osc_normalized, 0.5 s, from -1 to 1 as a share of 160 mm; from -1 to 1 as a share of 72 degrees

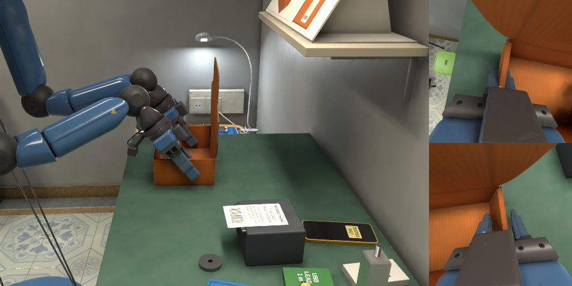R 580 -68 40, 62 -12 -78, -1 -99 14, 44. L 582 154 28, 60 0 -80, 0 -100 0, 14. Base. Camera 562 -1062 542, 7 92 -40, 100 -7 1

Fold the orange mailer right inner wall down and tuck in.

[0.000, 0.002, 0.004, -0.002, -0.001, -0.001, 0.75, 0.000, 0.000, 0.000, 0.000, 0.000, 0.000, 0.79, 0.000, -0.001, -0.001]
